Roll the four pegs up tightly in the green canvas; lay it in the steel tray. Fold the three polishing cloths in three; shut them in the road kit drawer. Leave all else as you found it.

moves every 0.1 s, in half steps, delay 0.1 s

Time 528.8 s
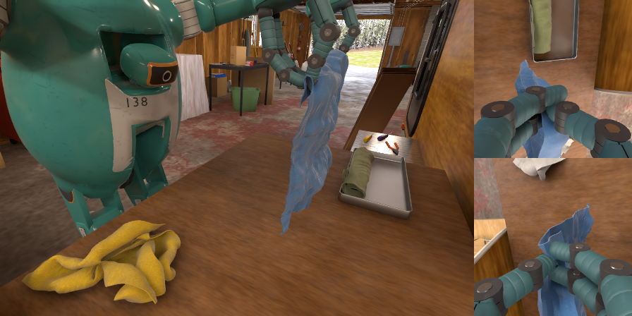C524 R522506339532593480421537549000t500494645i512504646m488502646e446462305 L553504395532593480578462450000t500498643i512504643m488497646e533460481

B496526500
B496529500
B496532500
B495534500
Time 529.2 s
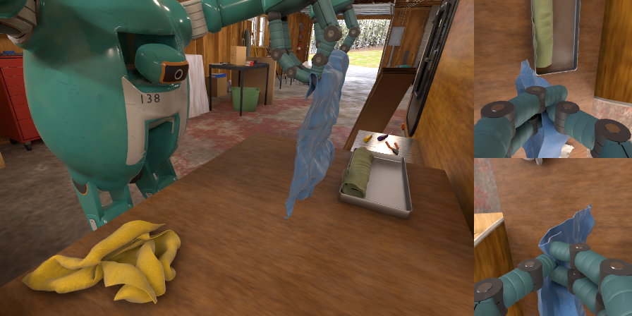C524 R527506350532593480421537549000t500494645i512504646m488502646e451462315 L557504405532593480578462450000t500498643i512504643m488497646e538460491

B495535500
B495536500
B495536500
B495537500
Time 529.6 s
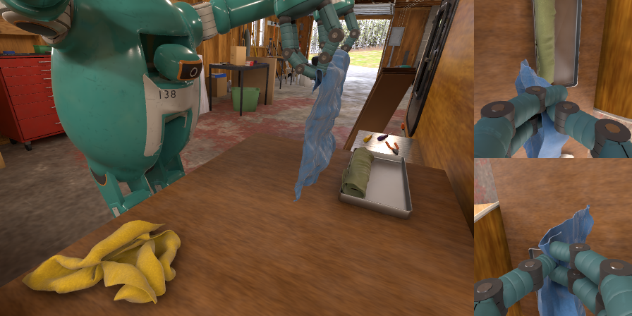C524 R533506364532593480421537549000t500494645i512504646m488502646e457462329 L564504420532593480578462450000t500498643i512504643m488497646e544460505

B495536500
B495534500
B495532500
B496529500
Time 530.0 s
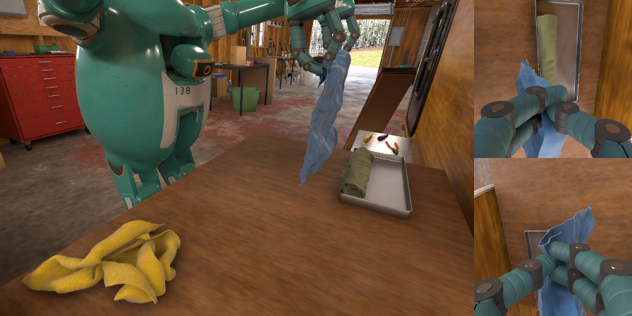C524 R540506379532593480421537549000t500494645i512504646m488502646e463462344 L570504435532593479578462450000t500498643i512504643m488497646e550460520

B497526500
B497522500
B497518500
B498514500
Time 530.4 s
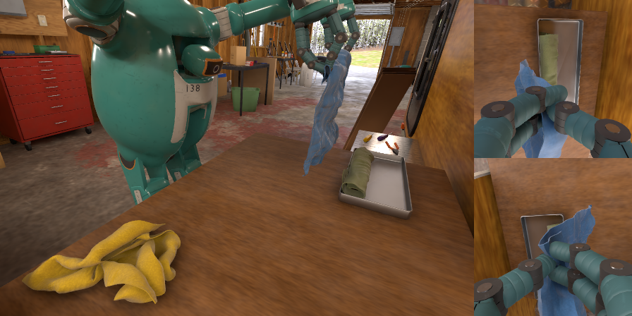C524 R545506390532593480421537549000t500494645i512504646m488502646e468462355 L575504445532593479578462450000t500498643i512504643m488497646e555460531

B499509500
B499504500
hold
hold
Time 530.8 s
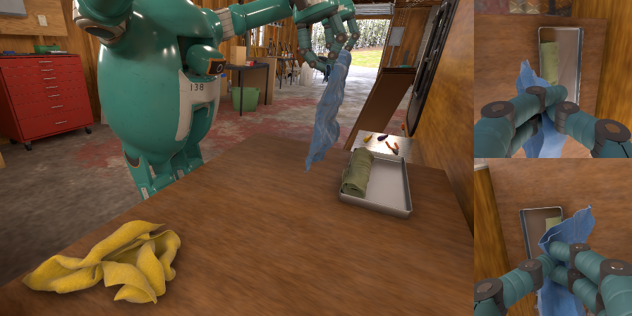C524 R546506394532593480421537549000t500494645i512504646m488502646e470462359 L577504450532593479578462450000t500498643i512504643m488497646e557460535

hold
hold
hold
hold
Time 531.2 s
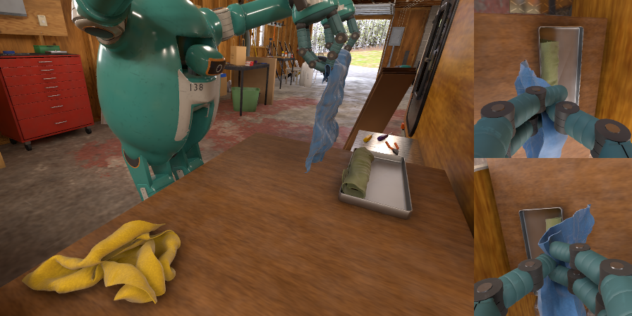C524 R546506394532593480421537549000t500494645i512504646m488502646e470462359 L576504449532593480578462450000t500498643i512504643m488497646e556460535

E503505
E514523
E528545
E535557
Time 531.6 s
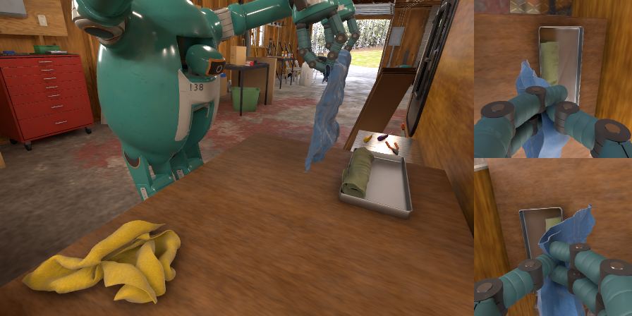C524 R546506394532593480421537549000t500494645i512504646m488502646e470462359 L576504449532593480578462450000t500498643i512504643m488497646e557460535

E530548
hold
hold
hold
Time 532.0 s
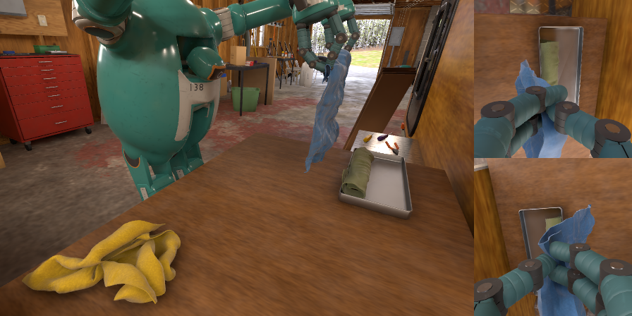C524 R546506394532593480421537549000t500494645i512504646m488502646e470462359 L576504449532593480578462450000t500498643i512504643m488497646e557460535

hold
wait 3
R502502499 L502502499
R511510491 L514510492
R520520481 L528518484
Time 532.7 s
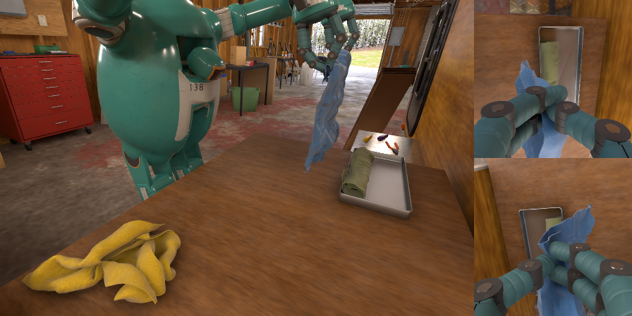C524 R546506394532593480421537549000t500494645i512504646m488502646e470462359 L577504449532593480578462450000t500498643i512504643m488497646e557460535

R524530475 L535528481
R525534476 L537532480
R517532484 L525532487
R506530493 L509530496
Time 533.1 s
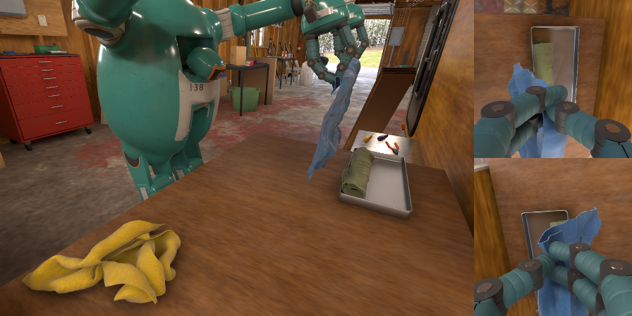C524 R551512389531593480421537549000t500494645i512504646m488502646e471466358 L583510445531593480578463450000t500498643i512504643m488497646e558463531

R491528504 L492526506501500502500
R478528514501500502500 L476526515
R469524520502502504500 L466526523503500503500
R464524524503502503500 L463526525503500503500
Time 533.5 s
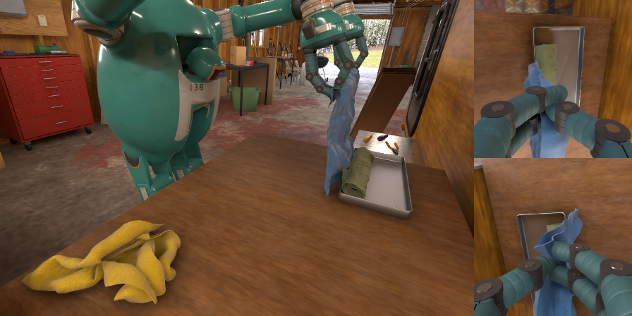C524 R550519389531593480421537549000t500494645i512504646m488502646e471469357 L582516446531593480579464450000t500498643i512504643m488497646e559466532

R466526521503500503500 L464526524502500504500
R468528518502500506500 L467528520502500504500
R473526518502500506500 L471528519502500506500
R473528518504500505500 L471530519504500505500
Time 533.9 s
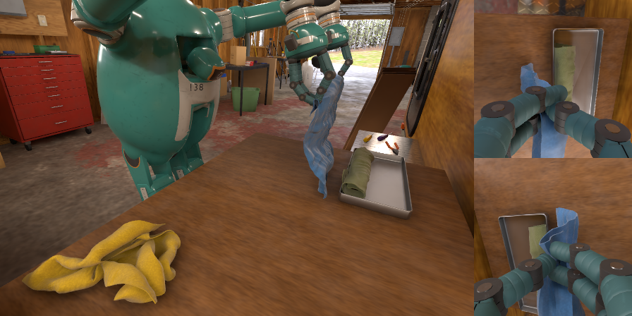C524 R542524394528594482421534551000t500494645i512504646m488502646e469472355 L575522451529594482579466450000t500498643i512504643m488497646e558467536

R472530516504500505500 L471530519504500505500
R472528516 L472530516502500506500
R473530518502500506500e499506498 L472530516502500506500e498502510
R475530517502500506500 L473532518504500505500
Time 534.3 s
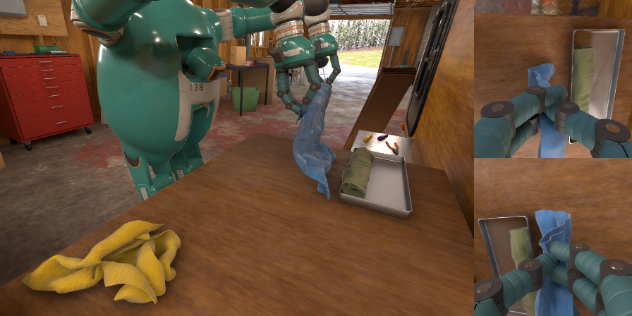C524 R536531398526595484420530551000t500494645i512504646m488502646e468475354 L568528455525595484581470449000t500498643i512504643m488497646e558469539

R475530517502500506500 L473530518504500505500
R473530518504500505500 L473532518502500506500
R473528518504500505500 L473530518502500506500
R472530516504500505500 L473530518504500505500
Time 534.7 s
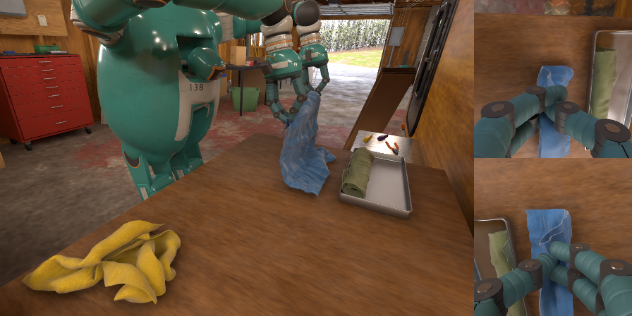C524 R531537402522597486419526552000t500494645i512504646m488502646e468477354 L562535459522597486582474449000t500498643i512504643m488497646e558471541

R472530516503500507500 L472530516504500505500
R474528515503500507500 L472530516502500506500
R475528517504500505500 L471530519502500506500
R473528518504500505500 L471530519504500505500
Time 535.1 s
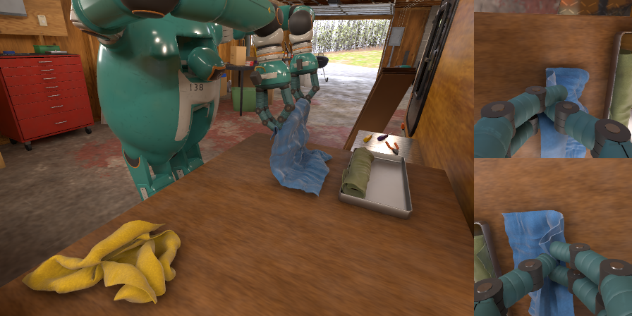C524 R525544405517598489418521553000t500494645i512504646m488502646e468481353 L556542463518598488583479448000t500498643i512504643m488497646e558473542

R473528518502500506500 L471530519505500507500
R472528516503500507500 L472530516503502507500
R472528516505500507500 L473530518503500507500
R473526518504498505500 L471528519504500505500
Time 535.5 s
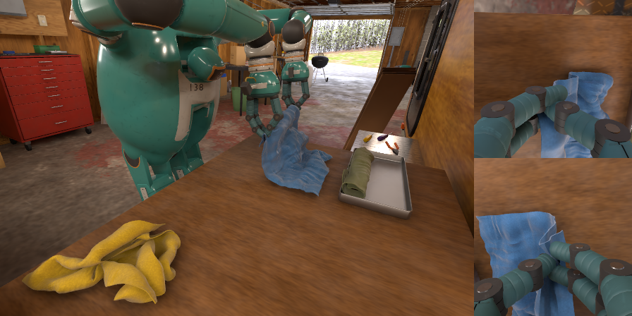C524 R519550409514599491417516553000t500494645i512504646m488502646e468485353 L549549467514599491583484447000t500498643i512504643m488497646e558476543

R473526518504500505500 L470528517504500505500
R475526517505500507500 L470530517503500507500e501508502
R475526517503500507500 L473530518503500507500
R472526516502500506500 L473528518504500505500
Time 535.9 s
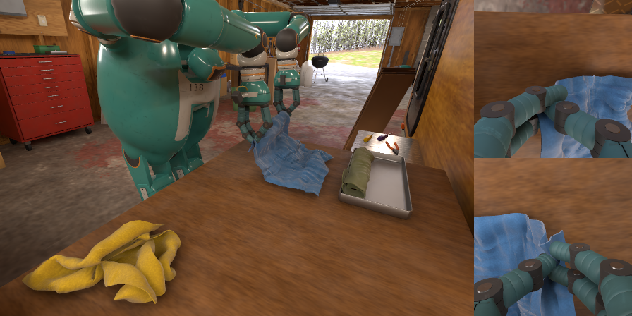C524 R513555412510599494416512553000t500494645i512504646m488502646e468489353 L544554470510599494584488447000t500498643i512504643m488497646e558479544

R472526516504500505500 L471530519504500505500
R471528519504500505500 L469532520502502506500
R469530520502500506500 L466534521502500506500
R467532520502500506500 L466534523504500505500
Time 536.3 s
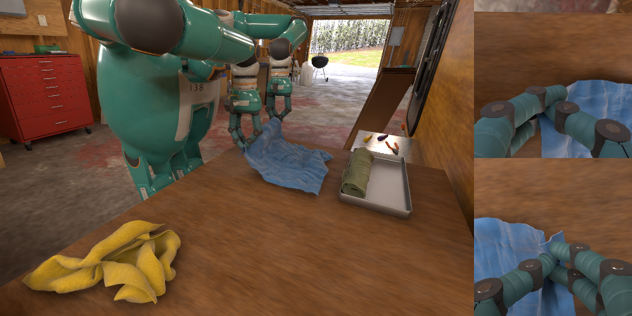C524 R506562417506600497416506553000t500494645i512504646m488502646e468493353 L536562475505600496584494447000t500498643i512504643m488497646e558483544

R467532520505500507500 L466534521505500507500
R471528519504500505500 L469532520502500506500
R476522515502500504500 L474528515502500504500
R481516512502500504500 L481520512502500504500
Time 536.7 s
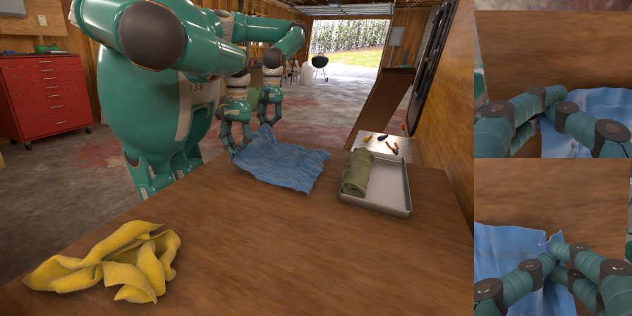C524 R500569421502600499416502554000t500494645i512504646m488502645e468499354 L529569480501600499585498447000t500498643i512504643m488497646e558488545

R490508507 L490510507
hold
hold
hold
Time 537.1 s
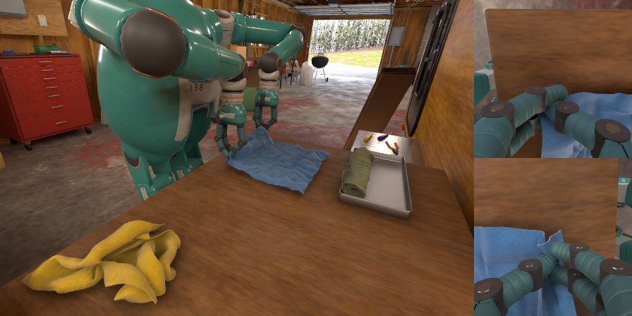C524 R497571423500600500416500554000t500494645i512504646m488502645e468501355 L526572481500600500585500447000t500498643i512504643m488497646e558490545

hold
R506496498 L507490497
R510490493 L514480492
R513484490 L519472488e502474495
R515482489 L521470487e501472493
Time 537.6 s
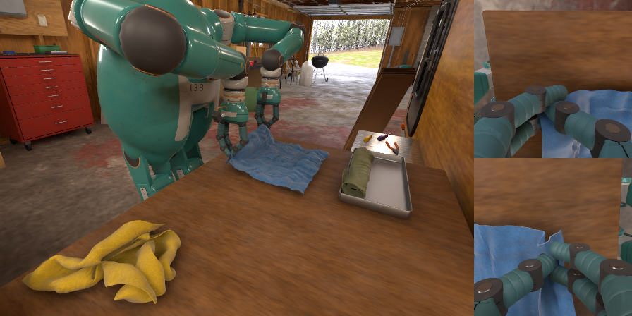C524 R498570422500600500416500554000t500494645i512504646m488502645e468500355 L528569480500600500585500447000t500498643i512504643m488497646e558489545

R517484489 L522472486
R517486489 L524476485
R517488489 L526480485
R518490486 L527482482
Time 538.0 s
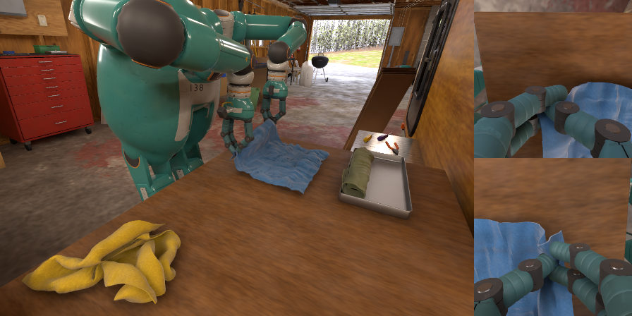C524 R502566419500600500416500554000t500494645i512504646m488502645e468497354 L533563477500600500585500447000t500498643i512504643m488497646e558484544

R518492486 L529484481
R519492488 L529486481
R519494488 L529490481
R519498488e500488500 L529496481
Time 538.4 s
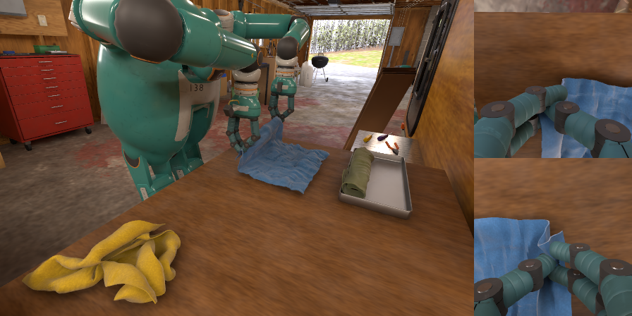C524 R506564417500600500416500554000t500494645i512504646m488502645e467495353 L540560473500600500585500447000t500498643i512504643m488497646e559482543

R519502488 L529502481
R521504487 L529506481
R519510488 L529512481
R519510488 L529514481
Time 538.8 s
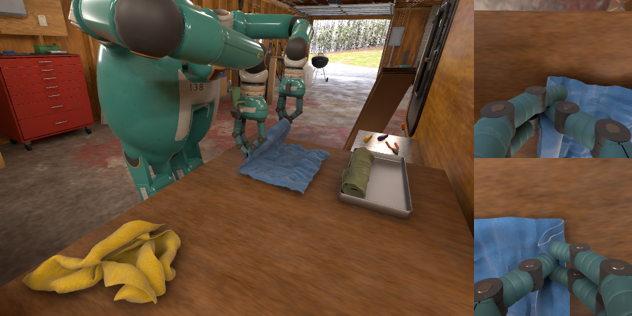C524 R510564414500600500416500554000t500494645i512504646m488502645e467494354 L545560470500600500585500447000t500498643i512504643m488497646e559482540

R517510489 L528516484
R516510487 L524518485
R516512487 L522522486
R515514489 L521524487
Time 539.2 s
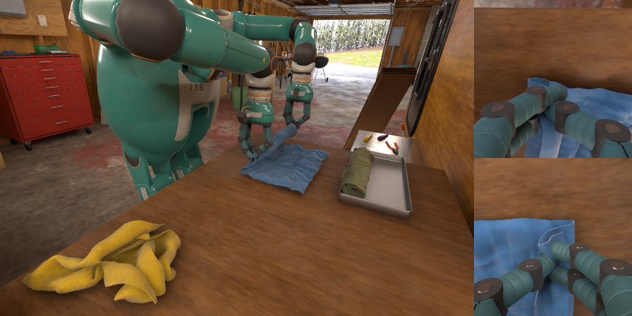C524 R514567411500600500416500554000t500494645i512504646m488502645e468495354 L551564466500600500585500447000t500498643i512504643m488497646e560485537

R515518489 L518526486
R515520489 L519530488
R516522491 L517534489e503512481
R514522492 L517532489e502512484
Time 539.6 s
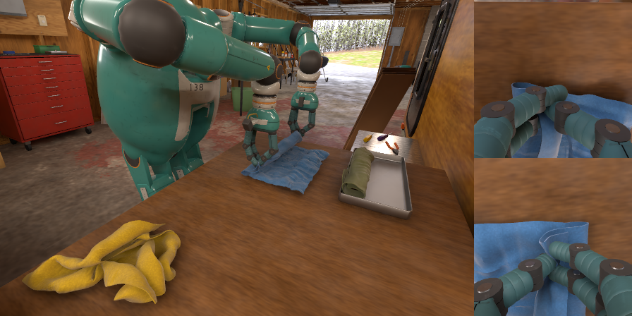C524 R517571409500600500416500554000t500494645i512504646m488502645e468497354 L556571463500600500585500447000t500498643i512504643m488497646e561489534

R510522493 L515530489
R508520494 L510528493
R505512496 L506516498
R501504497499500498500
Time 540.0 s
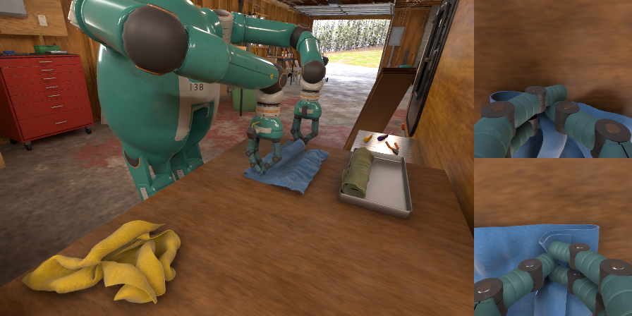C524 R520575407500600500416500554000t500494645i512504646m488502645e469499355 L559577461500600500585500447000t500498643i512504643m488497646e561492531

L500500500
hold
hold
R498494501 L496490502
R497486503 L493480505
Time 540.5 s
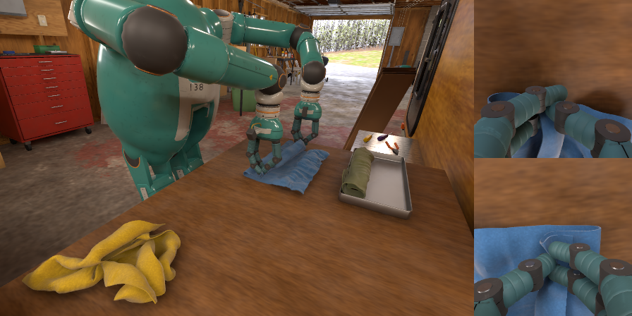C524 R520576407501600500416501554000t500494645i512504646m488502645e468500355 L559577461500600500585500447000t500498643i512504643m488497646e561492530

R495480504 L490472507
R492478506 L486470508
R490478507 L483472511
R488480507 L481474512
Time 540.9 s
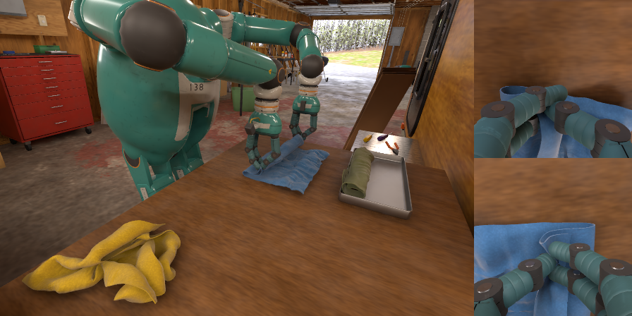C524 R519572408501600500416501554000t500494645i512504646m488502645e468498355 L557572462500600500585500447000t500498643i512504643m488497646e561489533

R486486508 L481482512
R487492510501500502500 L479490513
R483498511 L474496515
R479500513 L471500519
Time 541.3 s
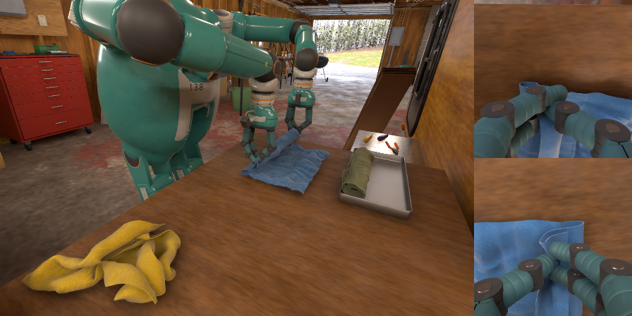C524 R516569410500600500416500554000t500494645i512504646m488502645e468496354 L552568465500600500585500447000t500498643i512504643m488497646e560487536

R479500513 L475504517
R484500509 L481506512
R494510502 L493514505
R502518499 L502524499
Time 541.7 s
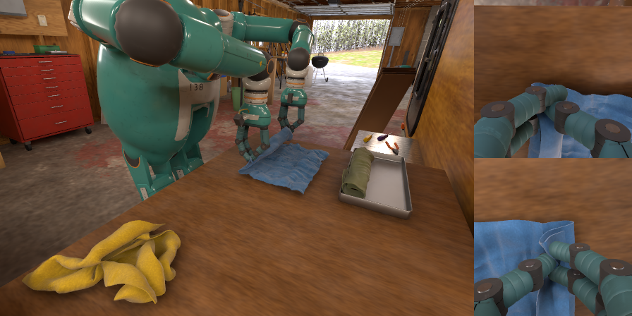C524 R512569412500600500416500554000t500494645i512504646m488502645e467496354 L547568468500600500585500447000t500498643i512504643m488497646e560487538

R506524498 L507530495
R508522494 L508530492
R512520493 L512526493e503510486
R514516492 L514520492
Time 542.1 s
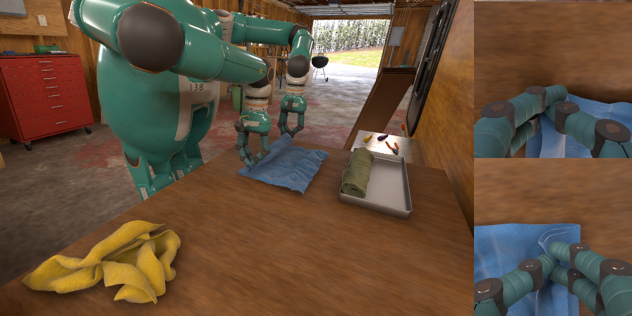C524 R513573412500600500416500554000t500494645i512504646m488502645e467499354 L548574468500600500585500447000t500498643i512504643m488497646e560491537

R508510494 L510510493
hold
L502500499
R500500500
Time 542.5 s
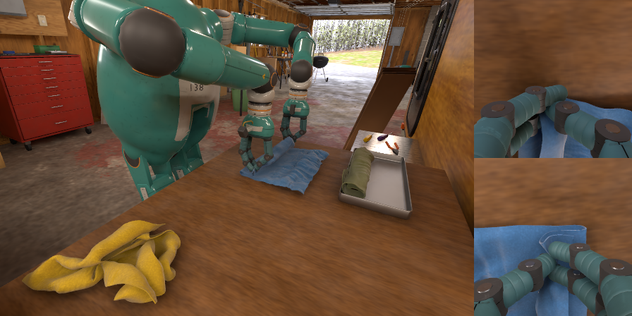C524 R514575410500600500416500554000t500494645i512504646m488502645e467500355 L550577466500600500585500447000t500498643i512504643m488497646e560491535

Rt500527483i500479488m500481489 Lt500478485m500521488
Rt500519489i500487492m500489493 Lt500487491i500507495m500513492
Rt500502497i500501498m500503499 Lt500505499i500491501m500498498
Rt500489500i500511500m500513501 Lt500518503i500480503m500487501
Rt500487501i500513501m500515502 Lt500521503m500484501
Rt500487502i500512502m500514502 Lt500524505i500483504m500482503
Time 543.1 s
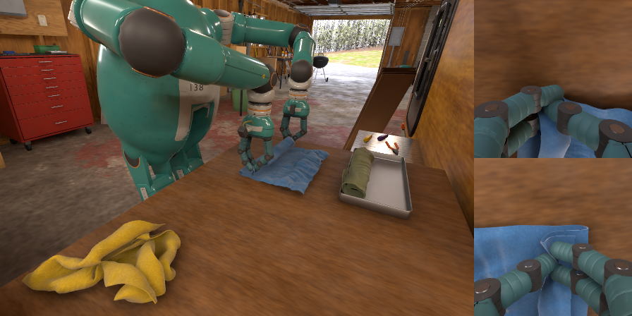C524 R514575410500600500416500554000t500492644i512507645m488506645e467500355 L550577466500600500585500447000t500500641i512500642m488497644e560491535

Rt500495501i500505501m500506501
Rm500501500 Lt500503501m500498501
Rt500501500 Lt500498500i500500501m500501500
Lt500493498i500504499m500505498
